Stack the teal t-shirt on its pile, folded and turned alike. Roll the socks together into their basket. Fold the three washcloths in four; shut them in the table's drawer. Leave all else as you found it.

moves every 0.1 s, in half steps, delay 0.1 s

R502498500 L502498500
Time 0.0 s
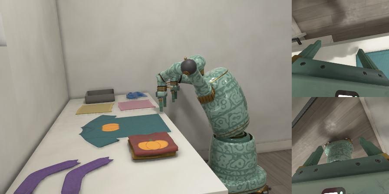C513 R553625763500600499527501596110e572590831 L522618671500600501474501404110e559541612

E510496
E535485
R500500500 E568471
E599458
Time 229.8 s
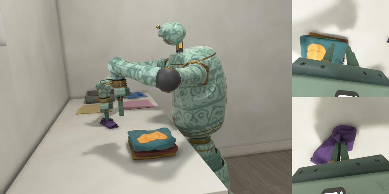C513 R432617620500599514503486599004e462544675 L466583529500600500485500599035e518537478

R501480508522500500500
R498480510524500500500
R500482512524500500500
R502484512524500500500
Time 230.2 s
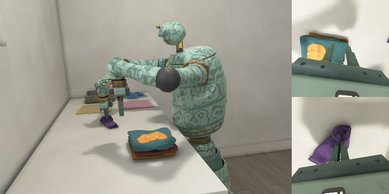C513 R432613622501596529503471596004e462538668 L466583529500600500485500599035e518537478

R500486512522500500500
R500490510518500501500
R501494506514500500500
R501496504
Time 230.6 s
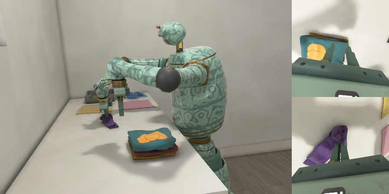C513 R433610624501590543502457590004e462535661 L466583528500600500485500599035e518537478

hold
hold
hold
hold
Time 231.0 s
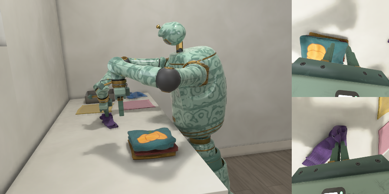C513 R433610625501589546502454589004e462535659 L466583529500600500485500599035e518537478

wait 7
R501502494494500501500
R502508488486500500500
R502514486476500500500
R503520484469500501500
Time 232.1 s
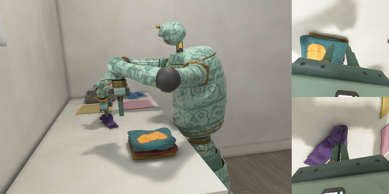C513 R433611624501591542502458591004e462536661 L466583528500600500485500599035e518537478

R502524486467500501500
R502526488467500501510
R501524492470502499505
R501518494476502500526
